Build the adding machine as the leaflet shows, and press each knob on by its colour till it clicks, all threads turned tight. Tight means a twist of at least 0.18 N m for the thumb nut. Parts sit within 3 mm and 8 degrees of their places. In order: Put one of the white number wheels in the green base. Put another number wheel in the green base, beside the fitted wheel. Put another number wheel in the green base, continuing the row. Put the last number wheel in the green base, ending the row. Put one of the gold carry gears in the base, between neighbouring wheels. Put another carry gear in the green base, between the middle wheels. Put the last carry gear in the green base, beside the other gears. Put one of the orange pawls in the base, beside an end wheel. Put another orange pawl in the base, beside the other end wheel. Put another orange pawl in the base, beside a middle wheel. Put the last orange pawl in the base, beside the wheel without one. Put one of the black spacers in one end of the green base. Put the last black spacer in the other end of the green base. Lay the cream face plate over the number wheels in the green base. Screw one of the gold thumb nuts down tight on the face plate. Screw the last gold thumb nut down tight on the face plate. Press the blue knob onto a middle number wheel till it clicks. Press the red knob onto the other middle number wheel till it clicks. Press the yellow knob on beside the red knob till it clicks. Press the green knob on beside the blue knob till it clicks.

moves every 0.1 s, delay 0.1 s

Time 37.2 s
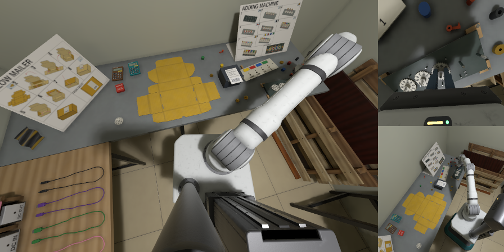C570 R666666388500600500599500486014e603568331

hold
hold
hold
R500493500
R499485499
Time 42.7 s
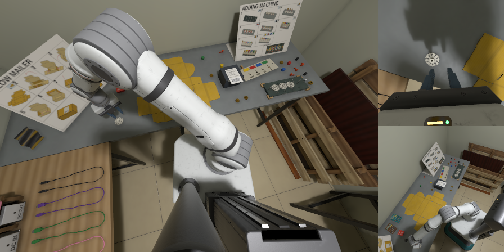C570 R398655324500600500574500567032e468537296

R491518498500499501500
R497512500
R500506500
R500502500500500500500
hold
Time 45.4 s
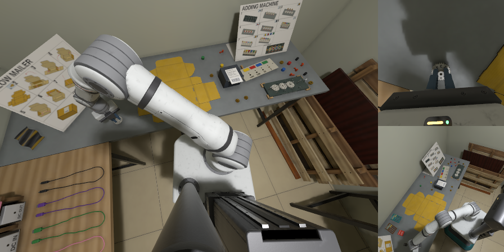C570 R392666323500600500573500569014e459547297

R526465506500502500500
R541473509500502500500
R549484512500503500500
R552493512500503499500
R553498512500503499500
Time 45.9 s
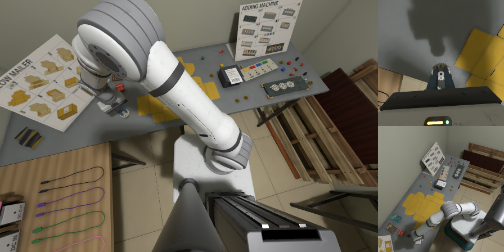C570 R411651327499600500575501566014e473532296

R553499512500503499500
R554499512500503499500
R554500512500503499500
R553500513500503500500
R553500513500503500500
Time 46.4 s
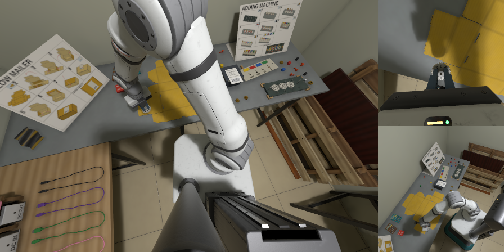C570 R440651334500600500579500561014e489522299

R553500512500503499500
R553500512500503499500
R553499512500503499500
R553499513500504500500
R553500512500503500500
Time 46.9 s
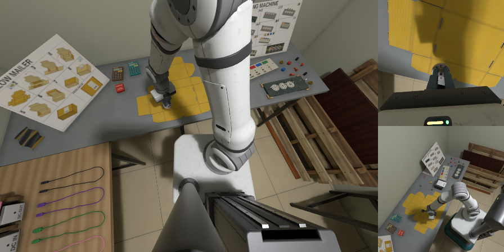C570 R469651341500600499582501557014e504516301

R553500512501503499500
R553500513501503499500
R553500513500503499500
R553500513500503499500
R553500513500503499500
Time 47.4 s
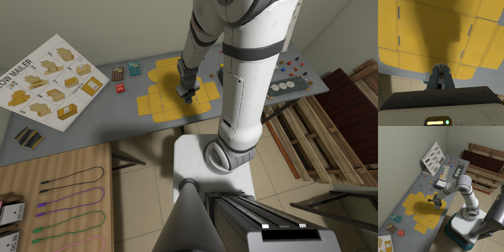C570 R499651348499600500586501552014e518513302

R553500513500503499500
R553499514500503499500
R553499514501503499500
R553500514501503499500
R553500514500503499500
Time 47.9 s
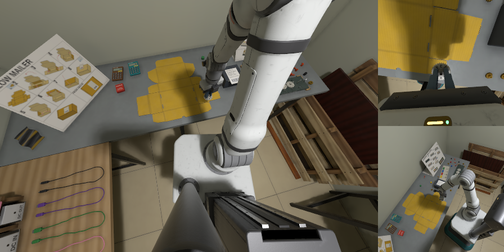C570 R528651355499600500589500546014e531513305

R553500514500503499500
R553500514500503499500
R554499514500503499500
R554499514500503500500
R554500514500504500500
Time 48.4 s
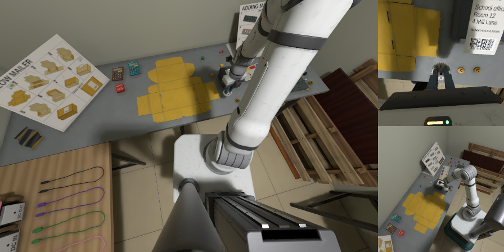C570 R560651362499600500591501541014e546516310

R554500515500503499500
R554500515500503499500
R554500514500503499500
R554500514500503499500
R553500514500503499500
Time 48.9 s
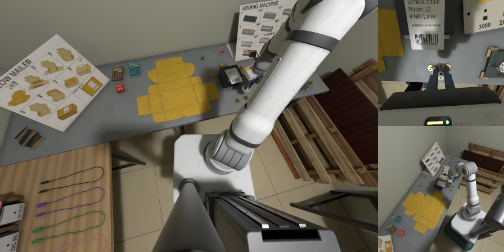C570 R586651369499600500593501536014e557520315

R553500514500503499500
R554499514501503500500
R554499514501503500500
R554500513500503499500
R553500513500503499500
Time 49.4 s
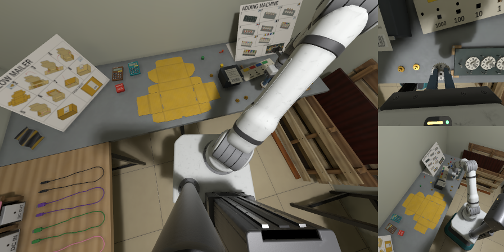C570 R619651377500600500595500530014e575531321

R553500513500503499500
R553500513500503500500
R553500513500504500500
R553500513501504499500
R553500513501503499500
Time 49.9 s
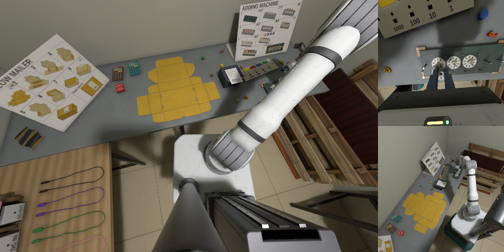C570 R645651383499600499597501524014e588543325

R553500513500503499500
R552502513500503499500
R548504512
R540506510501502500500
R530509508
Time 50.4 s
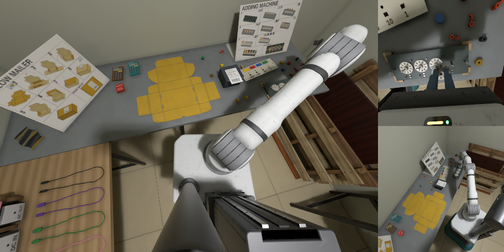C570 R672652389500600500598500520014e603566330

R518510505500501499500
R508509502500501499500
hold
R500501500
hold
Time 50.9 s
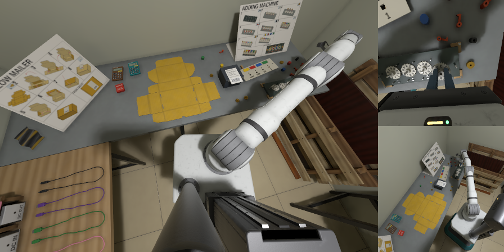C570 R679656391500600500598500517014e609582331

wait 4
R499503499
R499505499
R500505499
R500504500
R500504500
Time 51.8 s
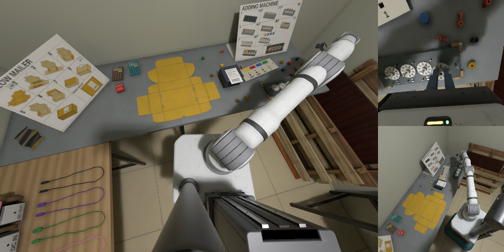C570 R678658391500600500598500518014e609582331

R500504500
hold
hold
hold
R500504500
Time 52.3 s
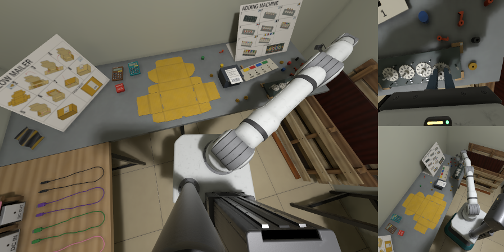C570 R679660391500600500598500518014e609583332

R500508500
R500513500
R500514500
R500512500
R500507500500500500510
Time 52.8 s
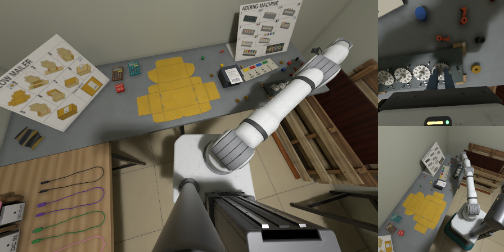C570 R678665391500600500598500518014e609585332

R500503500
hold
R500500500
hold
hold
R500493500
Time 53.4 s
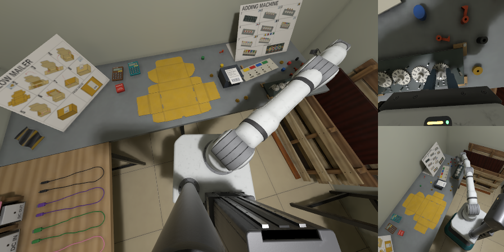C570 R679667391500600500598500518024e609586332

R499485500
R496474499500501500500
R490468497500502500505
R476471493500505500500
R461480488500508500500
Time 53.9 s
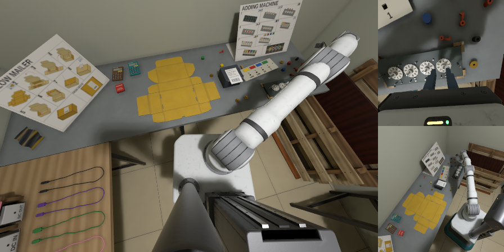C570 R675655390500600500599500515025e607578331

R453488485500509500500
R450494484500509501500
R449499484499510501500
R449500484499510501500
R449500484499510500500
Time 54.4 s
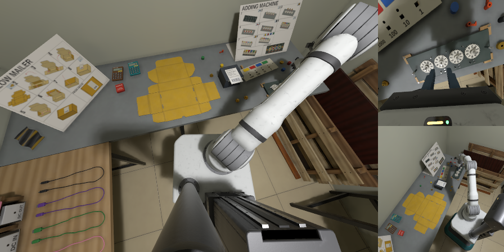C570 R649651382500600500600500497029e593548325

R450500484500510500500
R449499485500510501500
R449499484499510501500
R450500484499510501500
R450500485500510500500
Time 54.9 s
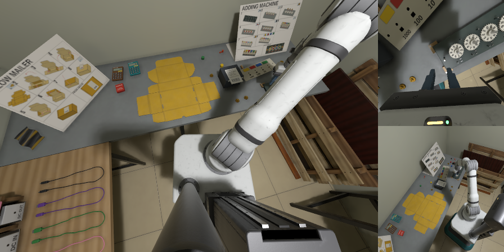C570 R622651374500600500598500479029e578532320

R450502485500510500500
R451505485500510501500
R456512486499509501500
R462519488499508500500
R473524492500505500500
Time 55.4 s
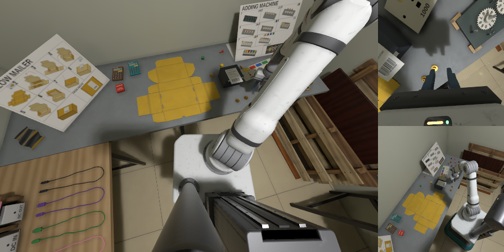C570 R596655366500600500592500461029e565523316

R485524496500503501500
R495519498
R499513499
R500506500
R500502500
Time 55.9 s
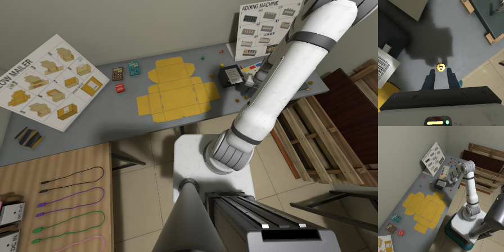C570 R590665364500600500590500457029e565527321

hold
hold
R500499500
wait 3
R500505501501500500493
R501511502
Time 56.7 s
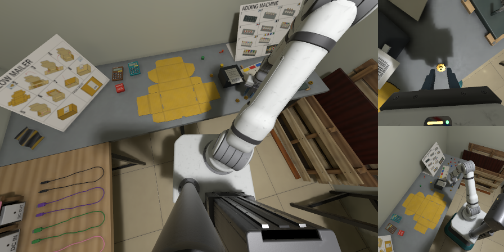C570 R590665364500600500590500457029e565527322

R501512501500500499500
R500510500
R499505500
hold
hold
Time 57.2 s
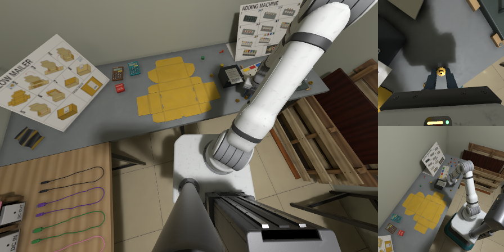C570 R590670365500600500590500457022e567530325

R500500500500500500478
hold
hold
hold
hold
hold
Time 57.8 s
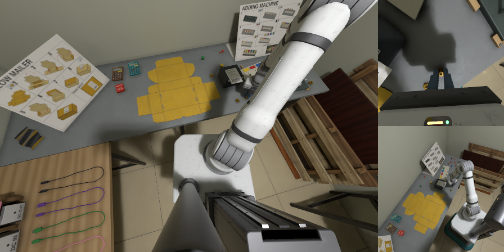C570 R590670365500600500590500457011e567530325

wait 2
R500494499
R500486500
R502475501
R507467503
R519467508
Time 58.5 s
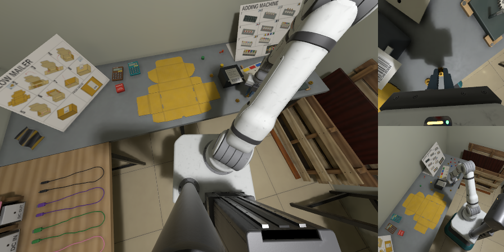C570 R592660366501600500590500457011e564525319

R532472514500499501500
R541481518
R545490520500499500500
R546496521500499499500
R547499521500499499500
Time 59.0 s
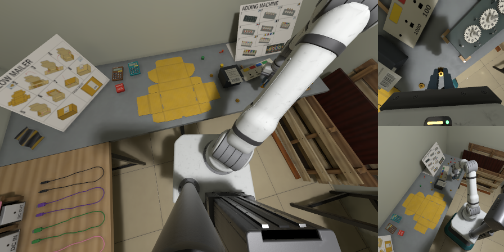C570 R611651374500600500591501459011e570527318

R547500521500498500500
R546501521
R544502520
R540504518501499499500
R532507514
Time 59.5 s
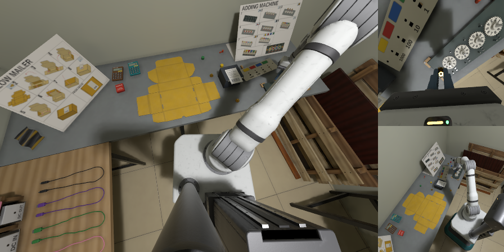C570 R635652385499600500592501461011e583540325

R523509510
R514509506
R506508503
hold
hold
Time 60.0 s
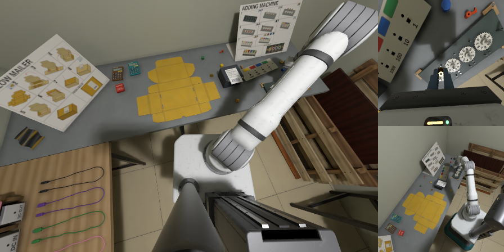C570 R644656389500600500592500461011e590549329

hold
hold
R500500500
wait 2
R500506500
R501512501
R501514501
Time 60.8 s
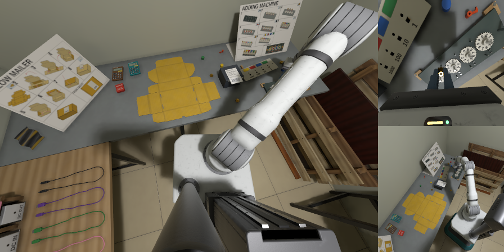C570 R644658389500600501592500461011e591550330

R500513500
R499509500
R500505500
R500504500
R500504500
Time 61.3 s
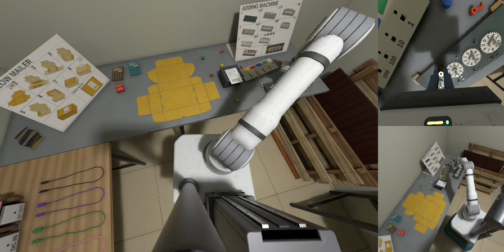C570 R644663389500600501592500461011e592553331

hold
hold
R500500499
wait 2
R500502500
R500505500
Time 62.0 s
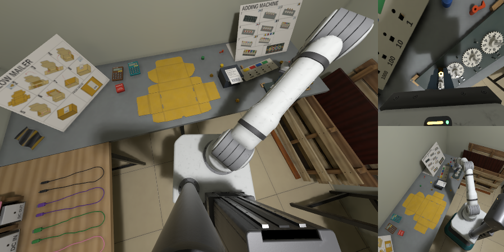C570 R644664389500600501592500461011e592553331

R500505500
R500504500500500500510
R500502500500500500509
hold
hold
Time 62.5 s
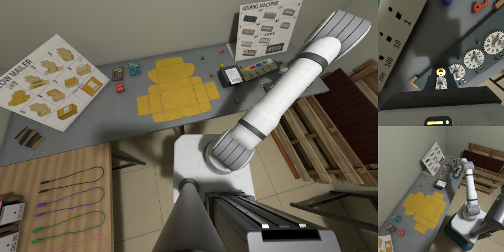C570 R644667389500600501592500461020e593555332

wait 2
R500493499
R499486499
R498474499
R494466498
R481465492
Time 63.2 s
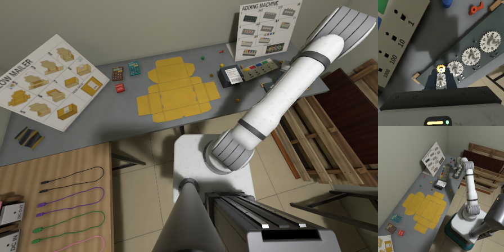C570 R644658389500600501592500461020e590549329

R467471485500501500508
R458481481
R454490479499501500500
R453496478499502501500
R452499478
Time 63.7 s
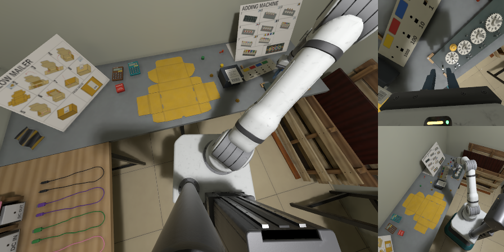C570 R626648381501600501592500460028e578534322

R452500478499502500500
R452500478
R452500479500501501500
R453501478500502501500
R453505479
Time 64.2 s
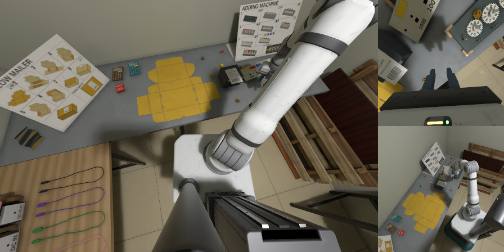C570 R598647368500600500590500457028e562520313

R455511480
R462520483499501501500
R471527486
R482529492500501500500
R491527496
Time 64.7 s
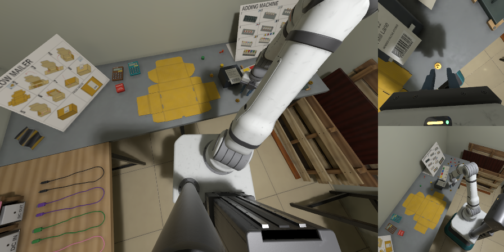C570 R578656360500600500589500455028e556519313

R497520499
R500512500
R500505499
hold
R500500500
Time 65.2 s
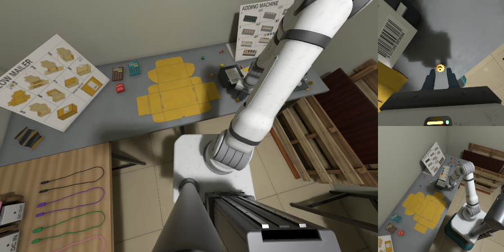C570 R576665359500600500589500455028e558523320

hold
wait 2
R499505501500500500493
R499511503
R499512503500501501500
R500509501
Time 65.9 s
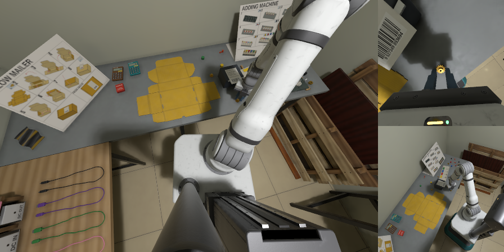C570 R576668359500600500589500455021e559525322

R500505500
R500502500
R500500500500500500479
hold
hold
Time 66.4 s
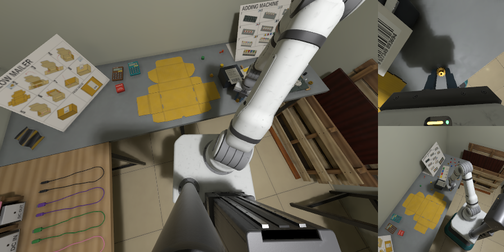C570 R576670360499600500589500454020e560526324

hold
hold
hold
R500494500
R501486500
R503473501
